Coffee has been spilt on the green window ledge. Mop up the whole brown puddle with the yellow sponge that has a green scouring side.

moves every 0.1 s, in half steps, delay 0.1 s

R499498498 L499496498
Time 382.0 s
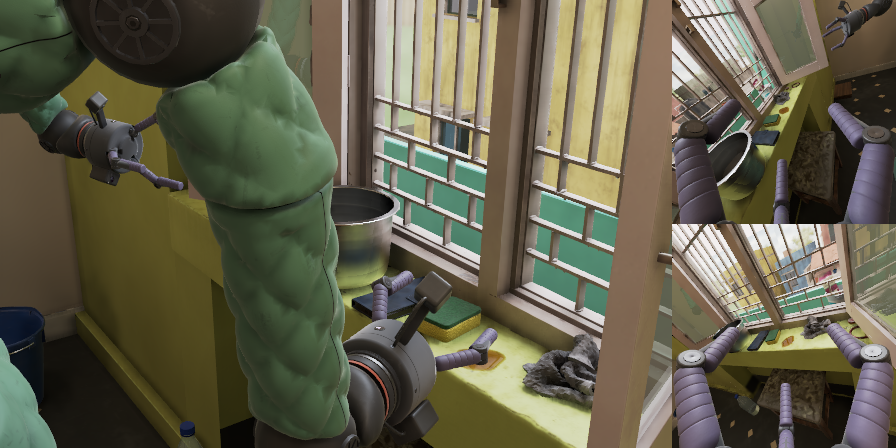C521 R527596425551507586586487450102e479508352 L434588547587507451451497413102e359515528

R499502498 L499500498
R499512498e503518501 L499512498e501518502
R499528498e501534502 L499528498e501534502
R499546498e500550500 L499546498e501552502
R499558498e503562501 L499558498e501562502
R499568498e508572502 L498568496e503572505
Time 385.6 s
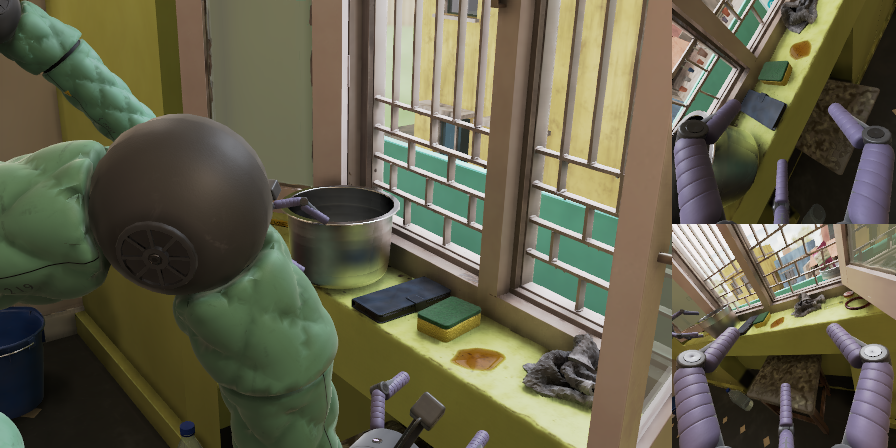C521 R527625425551507586586487450102e479537352 L492622534583556499491513401102e387526507

L601504476513480527500
L597504481511480524500
L599504484511478524500
L606508485509476525500
L615512489505470525500
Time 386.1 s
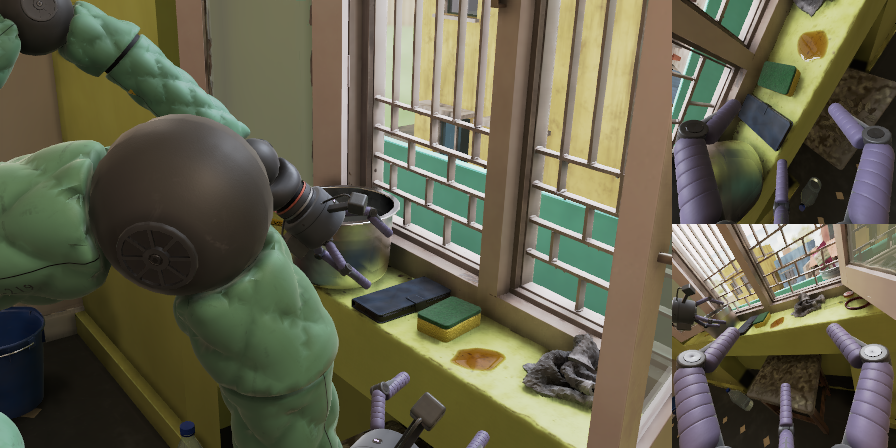C521 R527625425551507586586487450102e479537352 L515625529568571517502522402102e406527501

L619516492502466524500
L613516497500466521500
L601516501497468515500
L581514506496472509500
L559512508496476505500
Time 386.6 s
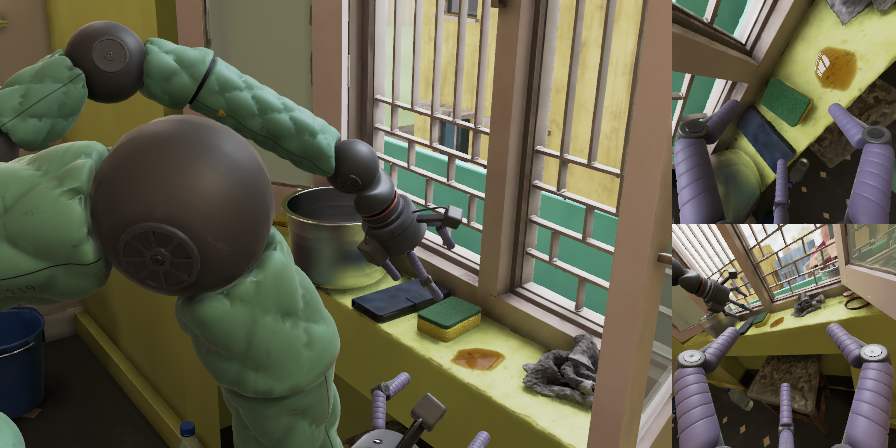C521 R527625425551507586586487450102e479537352 L539628527549581531519525405102e431542492

L535506506
L516502505497492499500
L504498503
hold
hold
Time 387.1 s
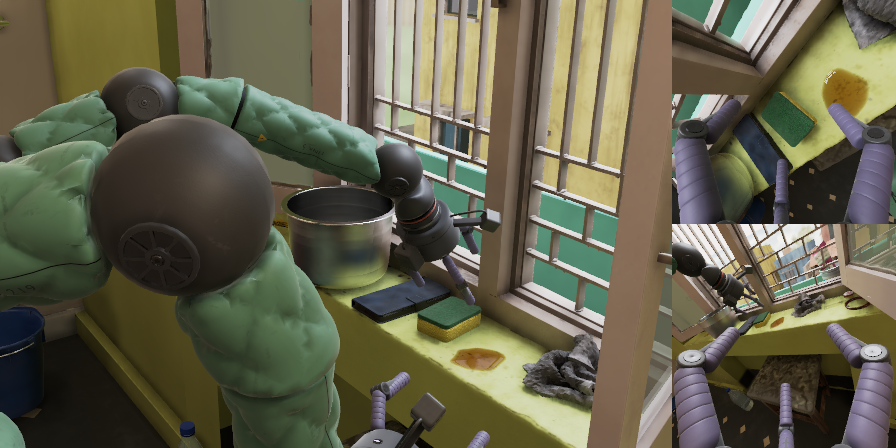C521 R527625425551507586586487450102e479537352 L547630528544583534529523407102e439553488

hold
hold
L496496500
L494494501
hold
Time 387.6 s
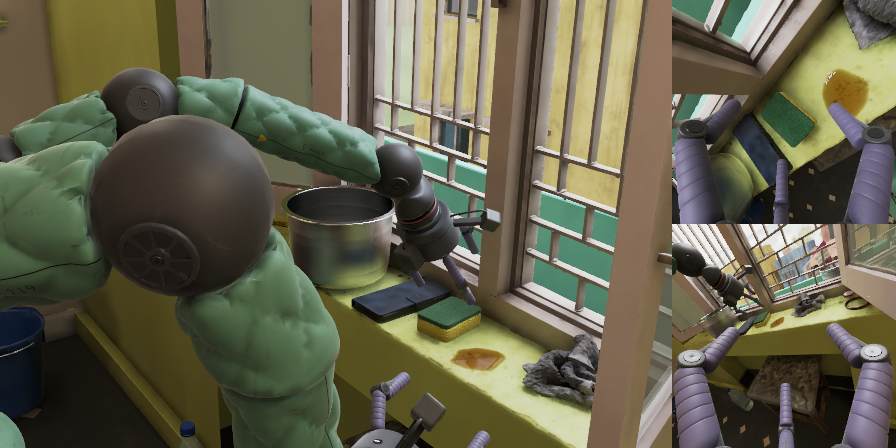C521 R527625425551507586586487450102e479537352 L548630528544583534529522407102e439554488

hold
L496496500
hold
hold
L494510515
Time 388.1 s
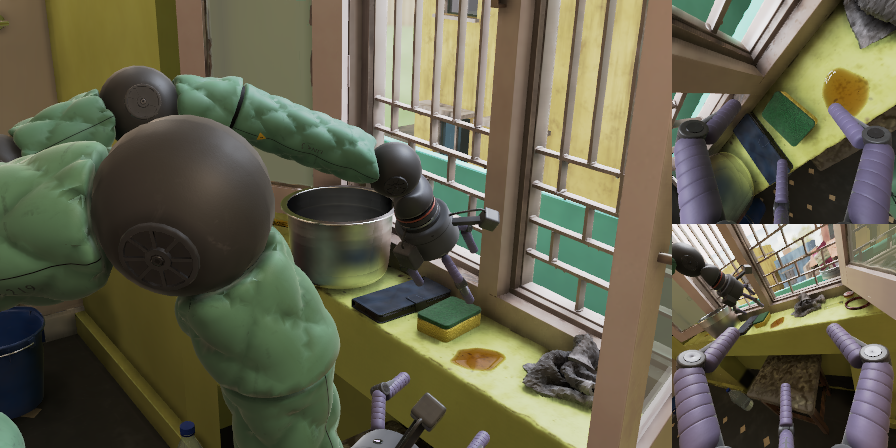C521 R527625425551507586586487450102e479537352 L547630529544583534529522407102e439553488

L493526529499500503497
L492550543497498504500
L495564544497498504496
L497570536
L501566522498498501500
